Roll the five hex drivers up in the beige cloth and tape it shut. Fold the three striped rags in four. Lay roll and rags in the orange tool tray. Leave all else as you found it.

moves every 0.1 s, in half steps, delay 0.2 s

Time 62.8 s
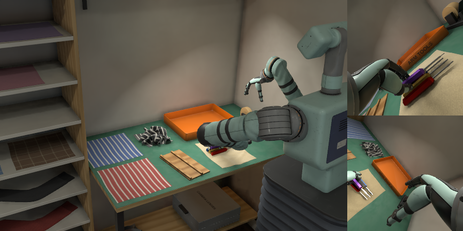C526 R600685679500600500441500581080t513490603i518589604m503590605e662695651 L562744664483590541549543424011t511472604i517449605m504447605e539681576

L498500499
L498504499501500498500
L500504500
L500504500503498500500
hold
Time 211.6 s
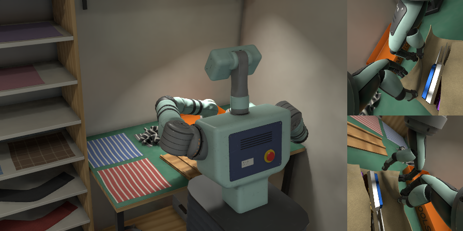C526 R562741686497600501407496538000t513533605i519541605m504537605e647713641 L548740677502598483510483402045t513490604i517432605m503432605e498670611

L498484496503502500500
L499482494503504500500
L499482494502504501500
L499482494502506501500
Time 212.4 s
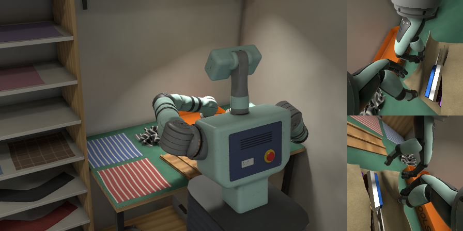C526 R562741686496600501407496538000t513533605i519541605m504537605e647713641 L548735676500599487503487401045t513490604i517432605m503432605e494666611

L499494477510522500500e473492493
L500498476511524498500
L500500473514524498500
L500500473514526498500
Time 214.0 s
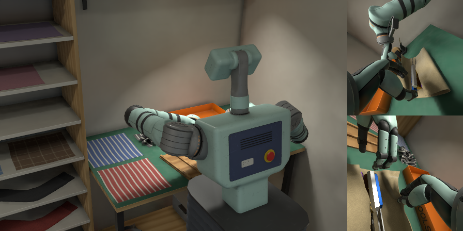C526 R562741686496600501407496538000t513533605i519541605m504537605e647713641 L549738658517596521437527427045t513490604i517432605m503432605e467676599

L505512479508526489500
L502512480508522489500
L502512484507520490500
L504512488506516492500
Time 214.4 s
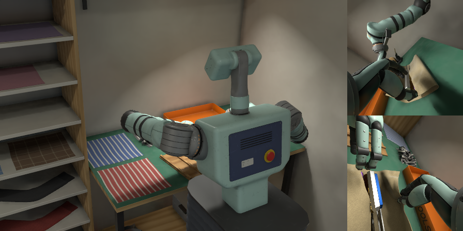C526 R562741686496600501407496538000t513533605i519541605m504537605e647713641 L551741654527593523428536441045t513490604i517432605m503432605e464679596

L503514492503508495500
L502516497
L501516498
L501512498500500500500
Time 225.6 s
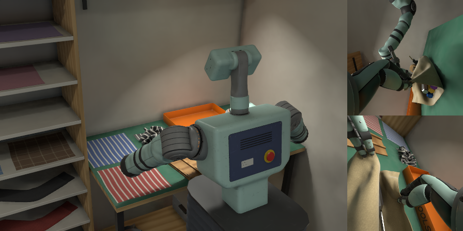C526 R562741686496600501407496538000t513533605i519541605m504537605e647713641 L550736656513562578425557467000t512466605i518459605m504461606e466717573

hold
hold
L498498499
L497500500498498499500
L495500504498496496500
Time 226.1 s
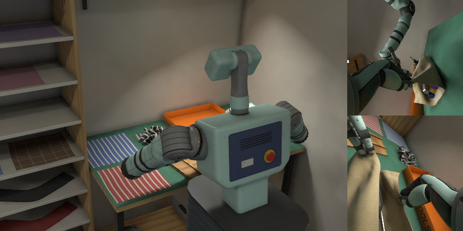C526 R562741686496600501407496538000t513533605i519541605m504537605e647713641 L550736656512560579424557468000t512466605i518459605m504461606e466718572

L493502507496496495500
L493502507495496494500
L493502507496494492500
L494502508494494491500
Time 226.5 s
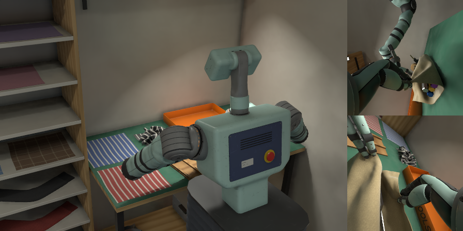C526 R562741686497600501407496538000t513533605i519541605m504537605e647713641 L549737657512562578426558465000t512466605i518459605m504461606e467718572

L494502508491496491500
L494502508484494491500
L494500508481494489500
L495500507480494486500
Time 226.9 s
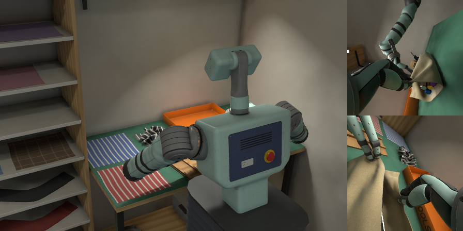C526 R562741686496600501407496538000t513533605i519541605m504537605e647713641 L547738660513566574432561458000t512466605i518459605m504461606e468719573

L494500505479494485500
L494500505480494486500
L495502507482494487500
L497500505486496488500
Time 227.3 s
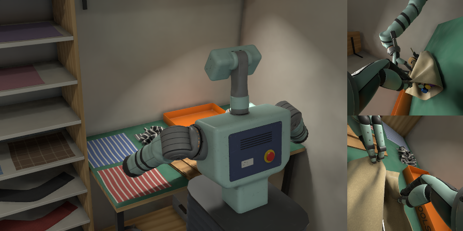C526 R562741686497600501407496538000t513533605i519541605m504537605e647713641 L547739661517574564440560447000t512466605i518459605m504461606e467716575

L496498502491498491500
hold
hold
hold
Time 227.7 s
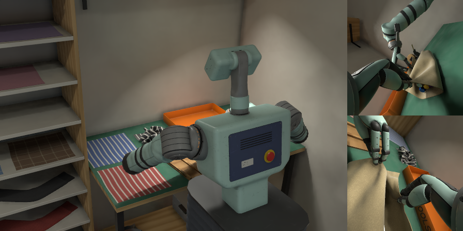C526 R562741686496600501407496538000t513533605i519541605m504537605e647713641 L546740663522579557447558439000t512466605i518459605m504461606e467715577

L498498499497498498500
L497498500491496496500
L495498504486492495500
L494500505481490492500
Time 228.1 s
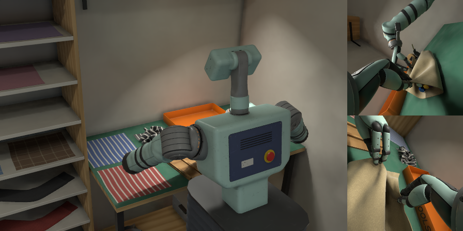C526 R562741686497600501407496538000t513533605i519541605m504537605e647713641 L546740663522580555448558437000t512466605i518459605m504461606e467714577

L494500505478490489500e497478518
L491502506476490488500e496476519
L493502507475492490500e495472524
L494504505475496490500e495464528
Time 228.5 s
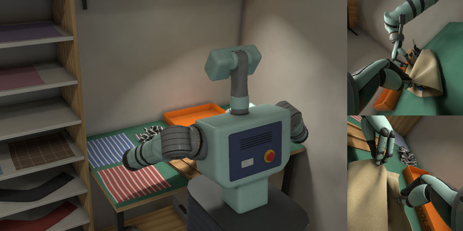C526 R562741686497600501407496538000t513533605i519541605m504537605e647713641 L545741664524586546455552427000t512466605i518459605m504461606e467712580

L495506507475500490500e495458528
L495506507477500491500
L495502504481500492500
L496500502487500494500
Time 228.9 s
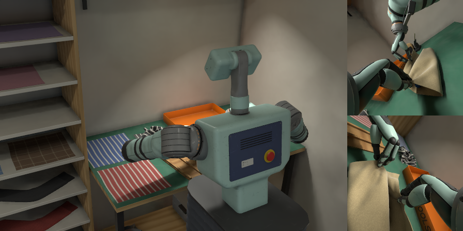C526 R562741686497600501407496538000t513533605i519541605m504537605e647713641 L544743666531591528462539416000t512466605i518459605m504461606e466703586

L497498500494500498500
hold
hold
hold
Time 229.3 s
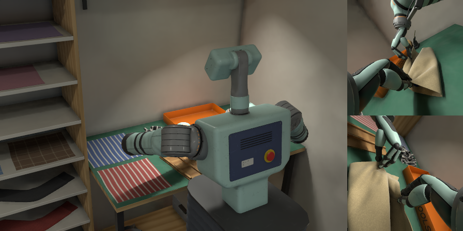C526 R562741686497600501407496538000t513533605i519541605m504537605e647713641 L543744666534592521463533413000t512466605i518459605m504461606e465700588

hold
L496498495500498497500
L495498494499498494500
L495498494499498494500
L492500494498496496500
L492500494499496494500
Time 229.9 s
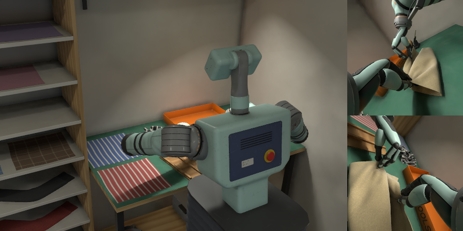C526 R562741686496600501407496538000t513533605i519541605m504537605e647713641 L543744666535591520465533412000t512466605i518459605m504461606e465700587

L493500493497496493500
L493500493497498493500
hold
L496498495500498497500
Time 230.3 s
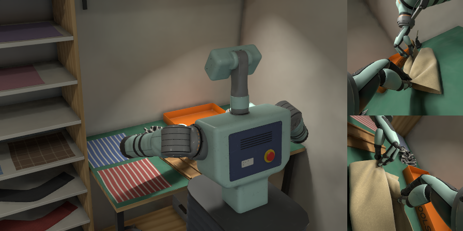C526 R562741686496600501407496538000t513533605i519541605m504537605e647713641 L541745665539590520469533411000t512466605i518459605m504461606e463702585

hold
hold
hold
hold
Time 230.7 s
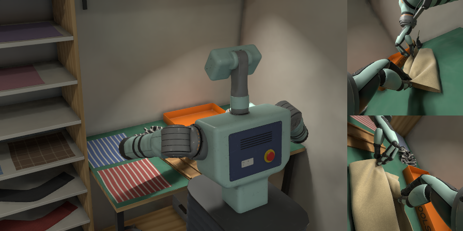C526 R562741686496600501407496538000t513533605i519541605m504537605e647713641 L541745664540589520470533410000t512466605i518459605m504461606e463703584

hold
hold
R501494496502502501500
R502494494502504504500
R504492491503508507500
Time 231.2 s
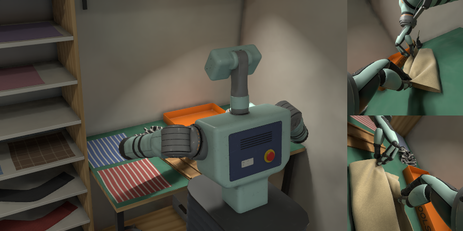C526 R562741686496600502407496538000t513533605i519541605m504537605e647713641 L541745664540589520470533410000t512466605i518459605m504461606e463703584

R506490487504510508500
R506490485506510509500
R506490485505512511500
R506492485505512511500
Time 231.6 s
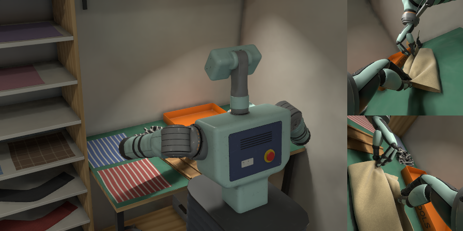C526 R563740684492600504410491542000t513533605i519541605m504537605e649714638 L541745664540589520470533410000t512466605i518459605m504461606e463703584

R508494486507510510500
R509494484507510510500
R509496484506512512500
R508496486507512510500
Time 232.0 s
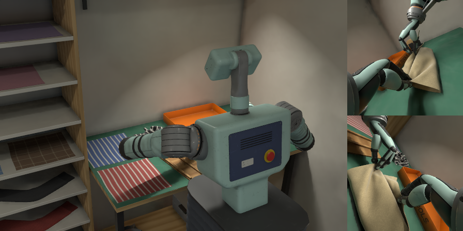C526 R564738681484598510416481550000t513533605i519541605m504537605e653719630 L541745664540589520470533410000t512466605i518459605m504461606e463703584

R508498486507510510500
R508500486506508509500
R508500486507508507500
R508500486507510507500
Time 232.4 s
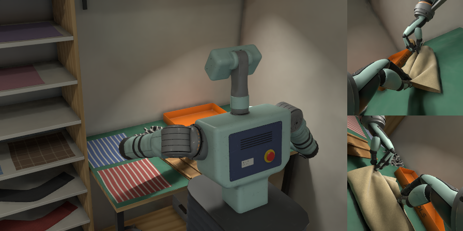C526 R566739679477596516422472556000t513532605i519541605m504537605e655723621 L541745664540589520470533410000t512466605i518459605m504461606e463703584

R506502485507510507500
R504500488505506506500
R503498492504504505500
hold
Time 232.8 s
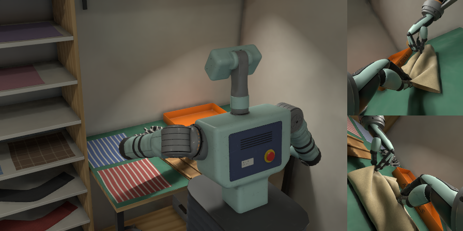C526 R567739676473593523428464559000t513532605i519541605m504537605e655727613 L541745664540589520470533410000t512466605i518459605m504461606e463703584

hold
hold
hold
R500498497498500496500
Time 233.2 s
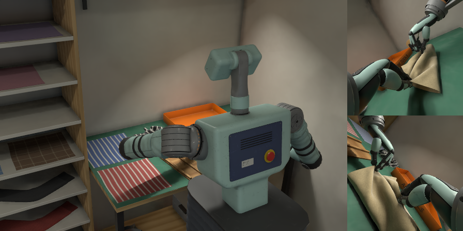C526 R568739676471593524429463560000t513532605i519541605m504537605e655728611 L541745664540589520470533410000t512466605i518459605m504461606e463703584

R498500499496500495500
R494502501493500493500
R492502501489500487500
R490500503487498484500
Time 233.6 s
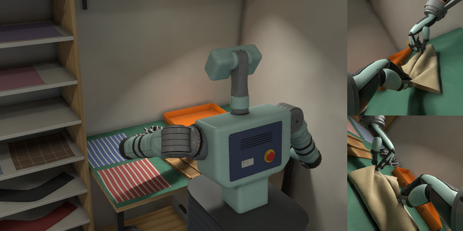C526 R568740676474594522428466561000t513532605i519541605m504537605e654727614 L541745664540589520470533410000t512466605i518459605m504461606e463703584

R491500506487498484500
R490500507486498482500
R487498511486496482500
R487496511486496482500
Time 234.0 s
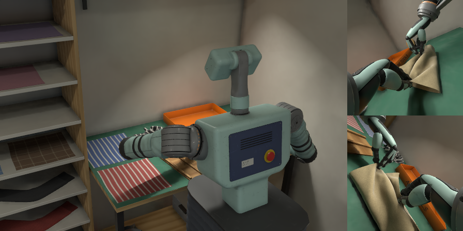C526 R566741677485598512424481562000t514533605i519541605m504537604e651724624 L541745664540589520470533410000t512466605i518459605m504461606e463703584

R489496509487498484500 L498498499498500499500
R490498510487498484500 L498498499497500498500
R490502510487496484500 L500498500495500497500
R490502510489496485500 L499498502493500495500
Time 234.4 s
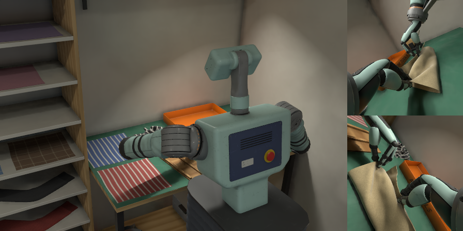C526 R564742680498600502421498562000t514533605i519541605m504537604e646720635 L540745665541589519471533410000t512466605i518459605m504461606e463702585

R490502510489498485500e467490533 L497498500493500495500
R491504509489498485500 L497500500493500495500
R490504507489496485500 L498502499493500495500
R491504506490496486500 L500498500493500495500
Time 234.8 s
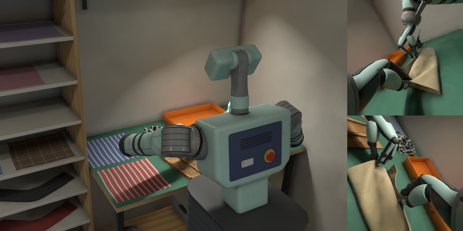C526 R562743682510599492421513560000t514533605i519541605m504537605e640717642 L540746665544589515472529409000t512466605i518459605m504461606e463700587

R494506505490498486500 L498500499492500494500
R495506507492498487500 L498500499492500494500
R495506504493496490500 L497498500492500494500
R495506504493496490500 L500500500492500494500
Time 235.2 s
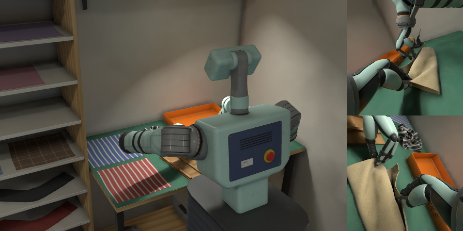C526 R561745684522596485422527556000t514533605i519541605m504537605e634714648 L540746665548587510473525407000t512466605i518459605m504461606e463696589

R495506504494498488500 L500500500493500495500
R496504502496498492500 L498498499495500497500
R498500499496498495500 L500498497497500498500
hold
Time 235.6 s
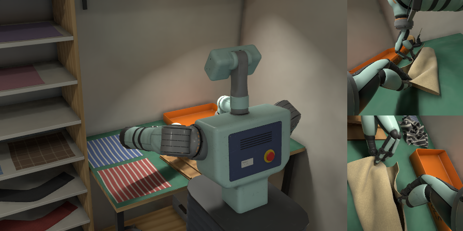C526 R561747685529594480423535553000t514533605i519541605m504537605e631712650 L540747666551586505474521406000t512466605i518459605m504461606e463693590

hold
R501498498
hold
hold
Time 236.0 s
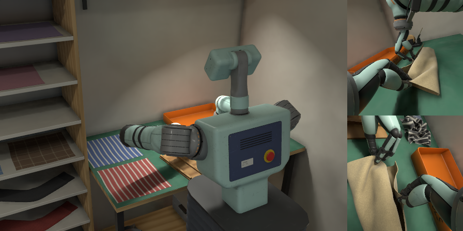C526 R561748685531593479423538551000t514533605i519541605m504537605e630712651 L540747666552586504474520406000t512466605i518459605m504461606e463692591

hold
hold
hold
hold
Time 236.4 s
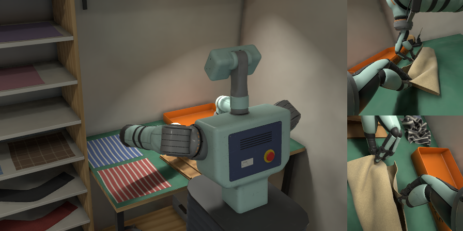C526 R561748685531593479423538552000t514533605i519541605m504537605e630712651 L540747666552586504474520406000t512466605i518459605m504461606e463692591

hold
hold
hold
hold
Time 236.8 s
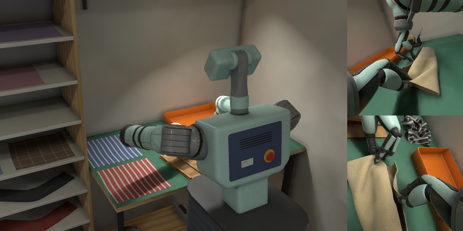C526 R561748685531593479423538552000t514533605i519541605m504537605e630712651 L540747666552586504474520406000t512466605i518459605m504461606e463692591

R500492497503502502500
R500490497505502506500
R501486496507502510500
R503482495508504513500
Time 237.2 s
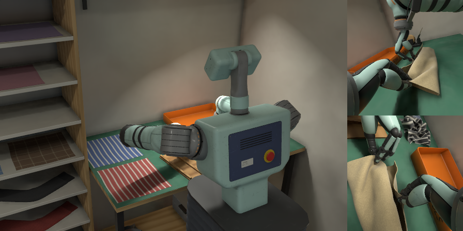C526 R561747685530593480423536553000t514533605i519541605m504537605e631712650 L540747666552586504474520406000t512466605i518459605m504461606e463692591

R503480495510504514500
R503480495511504515500
R505482493513506516500
R506484492513506516500
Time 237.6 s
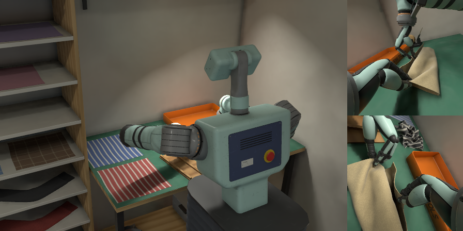C526 R561744685520597486421524557000t514533605i519541605m504537605e636714647 L540747666552586504474520406000t512466605i518459605m504461606e463692591

R507486490511506515500
R507486490511506515500
R505488489512504514500e515522469
R505488489512504514500
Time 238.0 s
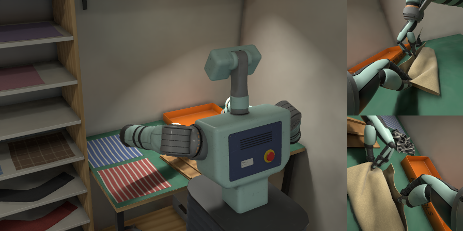C526 R562741684507600494422509562000t514533605i519541605m504537605e642717641 L540747666552586504474520406000t512466605i518459605m504461606e463692591

R507490490511506515500
R506492487511506515500
R506492487512504514500
R506494487512504511500
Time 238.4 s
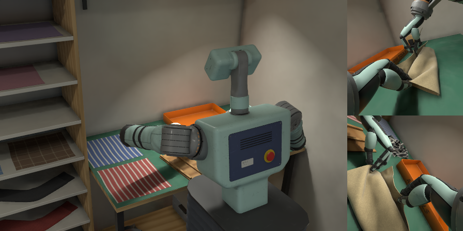C526 R563739682495600503424494565000t514533605i519541605m504537605e646721634 L540747666552586504474520406000t512466605i518459605m504461606e463692591

R504496491509504509500
R503496492505502506500
hold
hold
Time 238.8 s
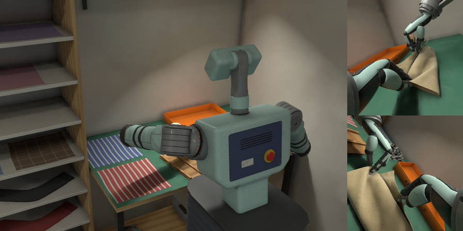C526 R564739681488599511427484566000t514533605i519541605m504537604e648723629 L540747666552586504474520406000t512466605i518459605m504461606e463692591

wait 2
Lt504472486i497519490m501510494
Lt503484493i499507496m500499498
Lt501510500i500484502m499477502
Lt501529500i501467501m500468500
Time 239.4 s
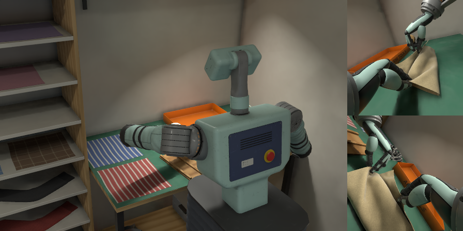C526 R564739681487598512427483566000t514533605i519541605m504537604e648724628 L540747666552586504474520406000t512466605i518459605m503461606e463692591

Lt501532500i500467499
Li499479498m501487498
Lt500510499i499493499m501492499
hold
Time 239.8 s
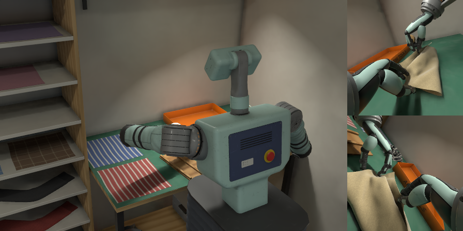C526 R564739681487598512427483566000t514533605i519541605m504537604e648724628 L540747666552586504474520406042t513487605i519431607m503433607e463692591

hold
hold
hold
L498496496
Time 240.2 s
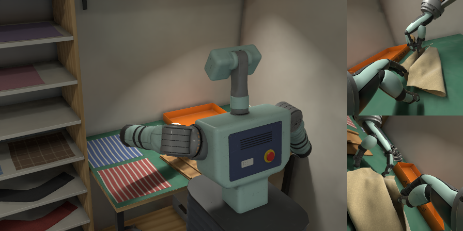C526 R564739681487598512427483566000t514533605i519541605m504537604e648724628 L540747666552586504474520406060t513497604i518424606m504425605e463692591

L496496495
L496496492
L496494492
L496494492
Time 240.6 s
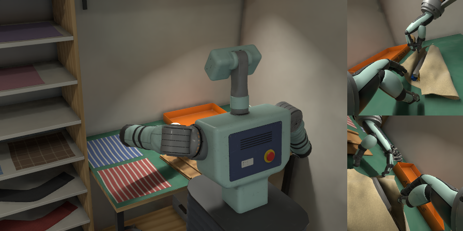C526 R564739681487598512427483566000t514533605i519541605m504537604e648724628 L540747666551586504474520406060t513497604i518424606m504425605e463692591

L494494491
L493492493499498502500
L493490493499498504500
L496486492500498507500
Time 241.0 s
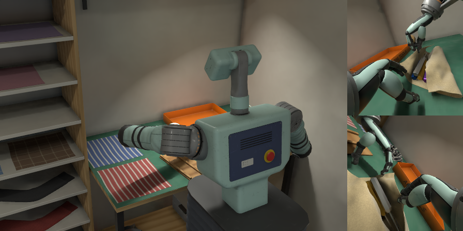C526 R564739681487598512427483566000t514533605i519541605m504537604e648724628 L538746665551586504474520405060t513497604i518424606m504425605e461692589

L495482494499496512500
L495480494498496513500
L496478495497494518500
L498476499496492519500
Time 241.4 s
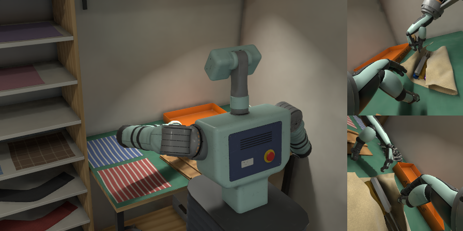C526 R564739681487598512427483566000t514533605i519541605m504537604e648724628 L537744664546588504475518405060t513497604i518424606m504425605e460692589

L502476504493492520500
L507480507491492520500
L510480510487492522500
L511478513484490523500
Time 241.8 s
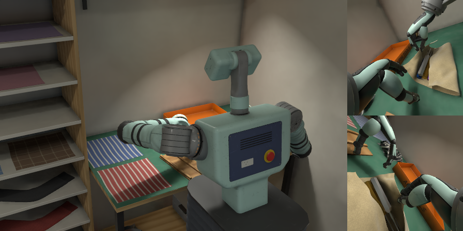C526 R564739681487598512427483566000t514533605i519541605m504537604e648724628 L536740664534594503478511403060t513497604i518424606m504425605e462687592

L512480514484490523500
L512480514485492521500
L511480513485492521500
L511482513485492521500
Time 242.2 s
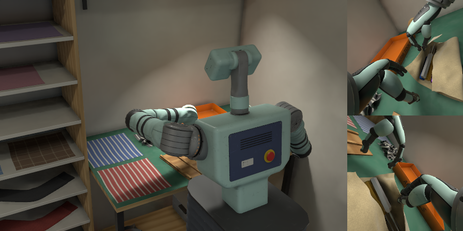C526 R564739681487598512427483566000t514533605i519541605m504537604e648724628 L539736667516598492485495401060t513497604i518424606m504425605e472676602

L511482513486494520500e555466527
L507484507490496515500e542474520
L505488503493498510500
hold
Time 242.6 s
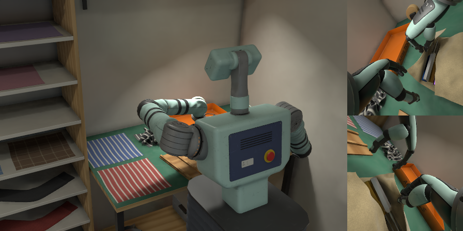C526 R564739681487598512427483566000t514533605i519541605m504537604e648724628 L541733670502598482492482402060t513497604i518424606m504425605e483669608

hold
hold
hold
R500496497
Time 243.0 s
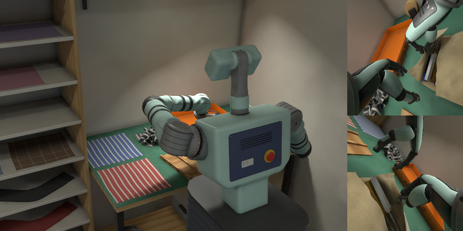C526 R564739681487598512427483566000t514533605i519541605m504537604e648724628 L541732671499598479493479402060t513497604i518424606m504425605e485668608

Lt500495500i500501500m500504500
R498496499498500499500 L501498496503504500500t500494500i500507500m500505500
R497498500498500496500 L503498492506510499500i500502500m500505500
R496498502496498495500 L505498486510516500500t500496500i500502500m500504500
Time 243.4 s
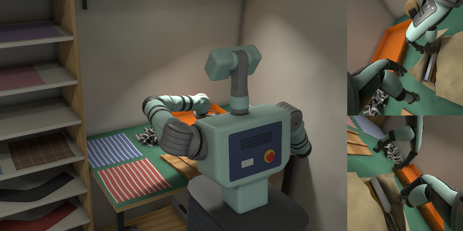C526 R564739681487599511427483566000t514533605i519541605m504537604e648724628 L541732671499598480493480402056t513495604i518425606m504427606e484669608

R493498503495496494500 L506498485514520498500i500502500
R492498504493496493500 L504500483515522496500
R494498505491498491500 L506500482515524496500
R494498505494498491500 L507500483515524496500t500497500i500500499m500501500
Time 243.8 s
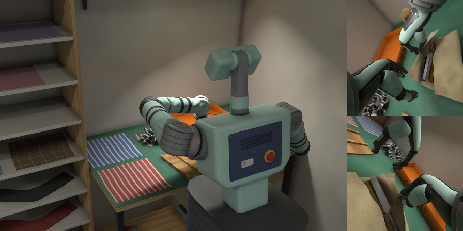C526 R563739681490599508426487566000t514533605i519541605m504537604e647723631 L542733669498599487482487403048t513491604i518429606m504431606e481670607

R495498504494498491500 L507500483513524495500t499500500
R495498504493498493500 L506500482513524495500i500501500m499500500
R494498505494496491500 L506502482515524493500t500501500
R494498505493496490500 L506504482514524490500
